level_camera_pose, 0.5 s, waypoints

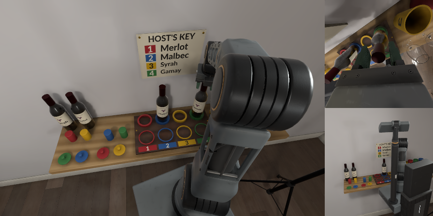R 189 453 509, 5 97 25, 98 0 -19, 48. Base. Camera 686, 0 77 64, 100 0 0
R547613377505597525598500481048 B500500500

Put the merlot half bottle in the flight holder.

R534597376504597524598500482048
